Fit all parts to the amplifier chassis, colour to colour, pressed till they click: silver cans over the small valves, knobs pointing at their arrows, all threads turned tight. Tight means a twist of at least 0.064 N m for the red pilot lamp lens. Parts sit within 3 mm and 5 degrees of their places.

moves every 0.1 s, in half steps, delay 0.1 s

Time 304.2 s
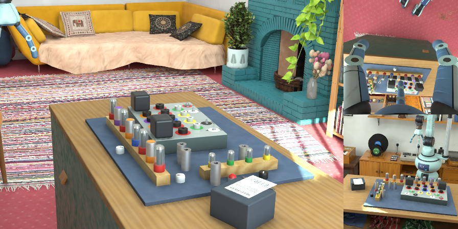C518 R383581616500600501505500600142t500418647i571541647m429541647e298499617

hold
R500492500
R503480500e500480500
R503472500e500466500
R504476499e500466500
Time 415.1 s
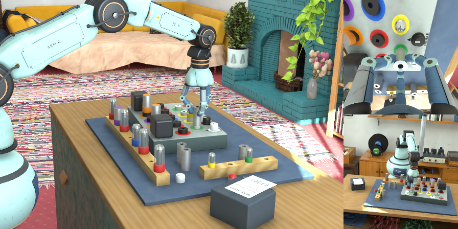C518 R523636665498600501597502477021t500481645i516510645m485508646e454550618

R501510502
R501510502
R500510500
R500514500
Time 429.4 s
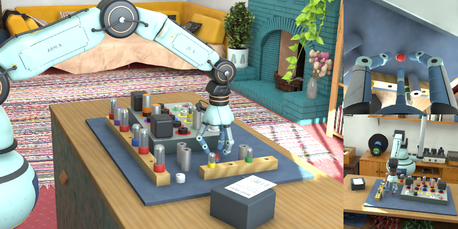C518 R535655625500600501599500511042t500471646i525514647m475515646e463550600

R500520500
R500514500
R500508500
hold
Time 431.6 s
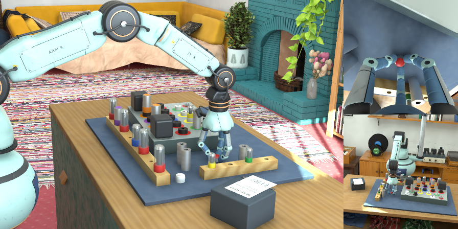C518 R535659625500600501599500511018t500482646i513508646m484509646e464553600

R500442500
R500414500
R499400498
R497396500
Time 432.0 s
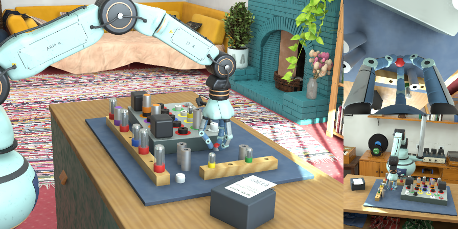C518 R536647625500600501599500511018t500482646i513508646m484509646e461546599

R498412501
R500430500
R500458500
hold
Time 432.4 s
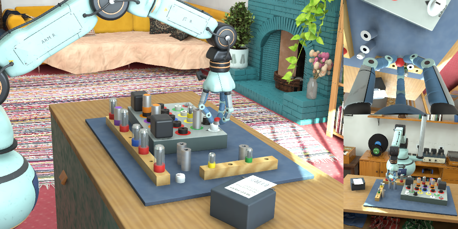C518 R535628625500600501599500512018t500482646i513508646m484509646e457538598

R500498500
Ri489492494
hold
B500501500
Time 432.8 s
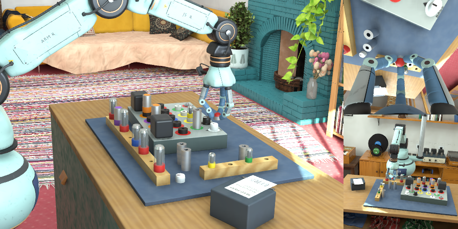C518 R535626625500600501599500512018t500482646i513508646m484509646e456537598

B500503500
B500507500
B500511500
R500500503 B499514500
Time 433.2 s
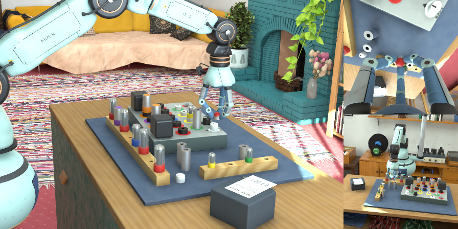C518 R535626626500600501599500512019t500482646i513508646m484509646e456537599

B499518500
B500521500
B500524500
B499527500
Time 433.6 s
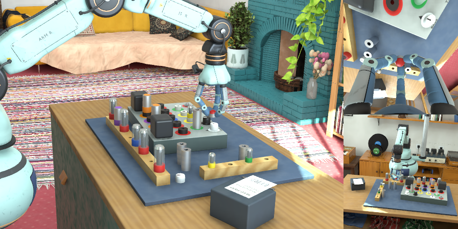C518 R532626633500600501599500512019t500482646i513508646m484509646e453537606

B499529500
B499531500
B499533500
B499535500
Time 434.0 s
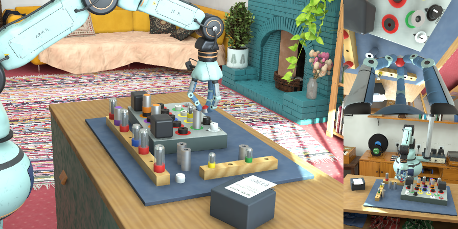C518 R527626645500600501599500512019t500482646i513508646m484509646e448537618

Rt500510495i490491494 B499537500
B499537500
B499538500
B500538500
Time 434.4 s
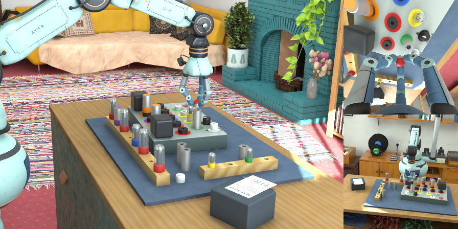C518 R521626660500600501599500512019t500482646i514507646m484509645e442537633

B500538500
B499537500
B499537500
B499535500
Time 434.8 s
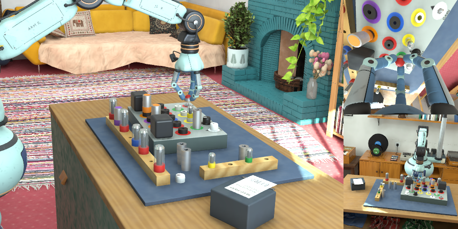C518 R514626676500600501599500512019t500482646i514507646m484509645e435537648

Ri489492494m510492495 B499534500
B499532500
B499530500
B499528500
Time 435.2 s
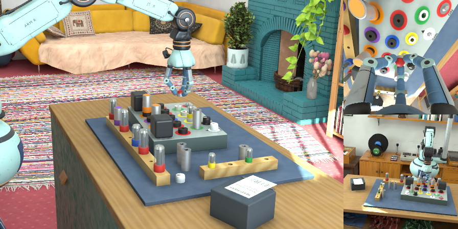C518 R508626690500600501599500512019t500482646i514507646m484509646e429537662

B500526500
B500522500
B499519500
B499516500
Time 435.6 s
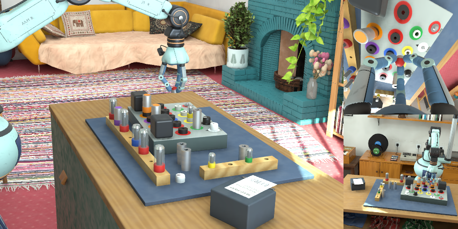C518 R504626700500600501599500512019t500482646i513507646m484509646e425537672

B500512500
B500508500
B500505500
B500503500
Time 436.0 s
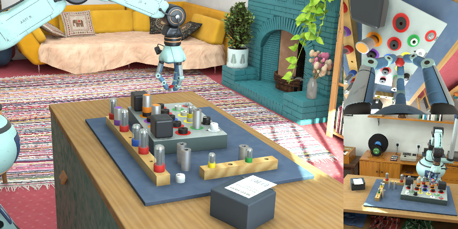C518 R502626706500600501599500512019t500482646i513507646m484509646e423537678

B502506500
B504513500
B506517500
B505514500
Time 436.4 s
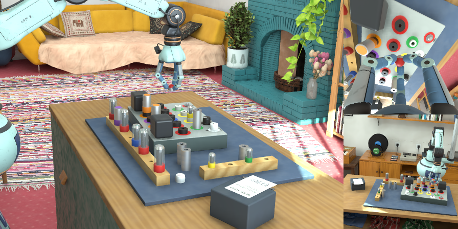C518 R501626708500600501599500512019t500482646i513507646m484509646e422537681

B502507500
hold
hold
hold
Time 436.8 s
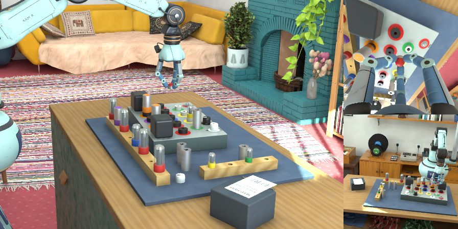C518 R501626713500600501599500512019t500482646i513507646m484509646e422537685

hold
hold
hold
R509502508500476500500
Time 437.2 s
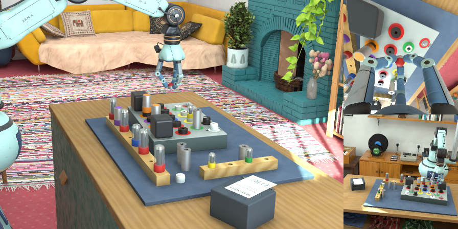C518 R501626712500600501599500512019t500482646i513507646m484509646e422537685

R519504518497450500500
R522508523497436500500
R520512520497428500500
R518514517496424498500
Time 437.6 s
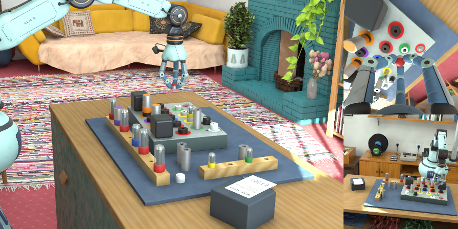C518 R504627716500600500591500542019t500482646i513507646m484509646e425542687

R518514517496424498500
R516512518496424498500
R516514518499424498500
R516514518499422498500
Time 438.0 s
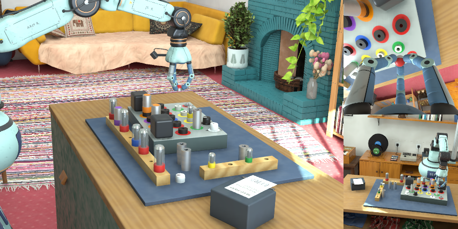C518 R508630719502600497553501585019t500482646i513507646m484509646e427549690

R518516517498422497500
R518516517499424496500
R518516517499422496500
R516516515500424497500
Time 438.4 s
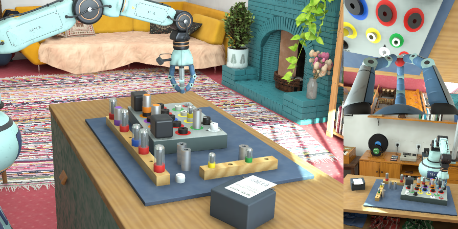C518 R512633723505600499496501600019t500482646i513507646m484509646e429555692

R518518517500426497500
R516524515500444497500
R515526514500464497500
R509522508
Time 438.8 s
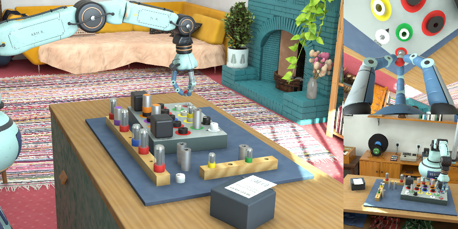C518 R516637727507600502447502585019t500482646i513507646m484509646e431563693

R502516503500496500500
hold
hold
hold
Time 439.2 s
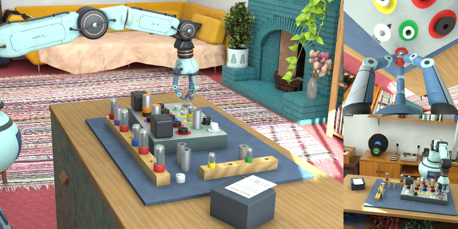C518 R517641728507600503441502580019t500482646i513507646m484509646e432567694

hold
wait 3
R500502500t500511495i490492495
R498504501500498503500
R498504501498498504500
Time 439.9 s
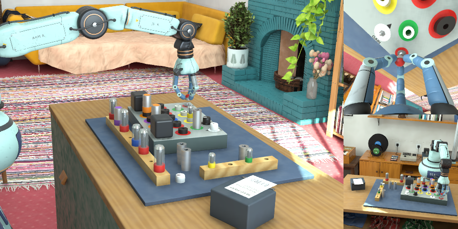C518 R517641728507600503441502581019t500482646i514507646m484509646e432567694

R497506500498500504500
R497508500
R498508501
R500510500
